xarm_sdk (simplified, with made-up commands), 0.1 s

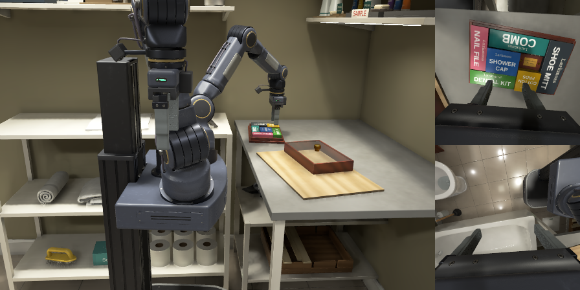R 67 -483 329, 0 0 -100, 0 100 0, 110. L 396 570 82, 0 0 -100, -5 100 0, 61. Base. Camera 177 -1148 531, -3 95 -32, 100 3 1
right.set_servo_cartesian([67.1, -482.8, 329.0, -180.0, -0.1, 180.0])
right.set_gripper_position(850)
left.set_servo_cartesian([395.9, 570.2, 81.6, -179.9, 0.0, -177.1])
left.set_gripper_position(473)
base.move(0.0, 0.0, 0.0)

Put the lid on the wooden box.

right.set_servo_cartesian([67.0, -482.9, 329.1, -180.1, 0.0, 180.0])
left.set_servo_cartesian([414.9, 522.4, 85.9, -179.9, -0.1, -175.1])
